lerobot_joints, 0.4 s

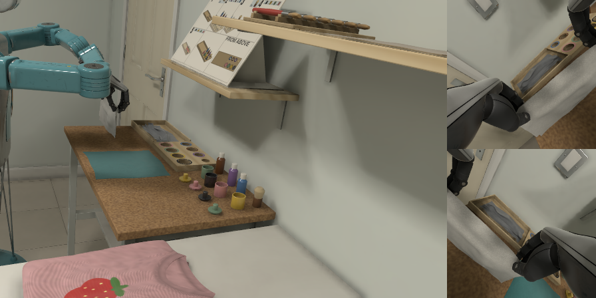R joints 102 28 -83 114 58 -93 83, 515 -69 149, -1 0 -100, 100 0 -1, 0, tips 16 42 123, 21 57 125, 4 58 125. L joints 113 39 -96 119 63 -81 83, 515 123 149, -1 0 -100, -100 0 1, 0, tips 16 -44 122, 21 -57 125, 4 -55 123. Torso joints 237. Base. Camera 94 -1597 563, 49 81 -32, 87 -47 15
{"right_j1.pos": 102.0, "right_j2.pos": 28.4, "right_j3.pos": -83.4, "right_j4.pos": 114.3, "right_j5.pos": 57.7, "right_j6.pos": -92.5, "right_j7.pos": 83.4, "right_grip.pos": 0, "right_thumb_x.pos": 16.0, "right_thumb_y.pos": 42.5, "right_thumb_z.pos": 122.5, "right_index_x.pos": 20.7, "right_index_y.pos": 56.5, "right_index_z.pos": 124.8, "right_middle_x.pos": 3.9, "right_middle_y.pos": 57.8, "right_middle_z.pos": 124.6, "left_j1.pos": 113.1, "left_j2.pos": 39.1, "left_j3.pos": -96.0, "left_j4.pos": 119.3, "left_j5.pos": 63.1, "left_j6.pos": -81.0, "left_j7.pos": 83.3, "left_grip.pos": 0, "left_thumb_x.pos": 15.8, "left_thumb_y.pos": -43.9, "left_thumb_z.pos": 122.5, "left_index_x.pos": 20.8, "left_index_y.pos": -56.8, "left_index_z.pos": 125.1, "left_middle_x.pos": 4.5, "left_middle_y.pos": -55.2, "left_middle_z.pos": 123.3, "t1.pos": 237.2, "forward.pos": 0.0, "left.pos": 0.0, "turn_left.pos": 0.0}

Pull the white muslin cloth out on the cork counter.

{"right_j1.pos": 102.0, "right_j2.pos": 28.2, "right_j3.pos": -84.1, "right_j4.pos": 107.7, "right_j5.pos": 57.3, "right_j6.pos": -88.5, "right_j7.pos": 78.5, "right_grip.pos": 0, "right_thumb_x.pos": 17.0, "right_thumb_y.pos": 52.0, "right_thumb_z.pos": 118.9, "right_index_x.pos": 20.5, "right_index_y.pos": 48.1, "right_index_z.pos": 121.4, "right_middle_x.pos": 4.0, "right_middle_y.pos": 55.0, "right_middle_z.pos": 123.5, "left_j1.pos": 112.4, "left_j2.pos": 36.2, "left_j3.pos": -96.5, "left_j4.pos": 111.7, "left_j5.pos": 63.1, "left_j6.pos": -78.2, "left_j7.pos": 79.3, "left_grip.pos": 0, "left_thumb_x.pos": 16.9, "left_thumb_y.pos": -53.9, "left_thumb_z.pos": 118.5, "left_index_x.pos": 20.2, "left_index_y.pos": -46.8, "left_index_z.pos": 121.2, "left_middle_x.pos": 4.5, "left_middle_y.pos": -54.5, "left_middle_z.pos": 122.8, "t1.pos": 238.4, "forward.pos": -28.5, "left.pos": 4.8, "turn_left.pos": -0.1}
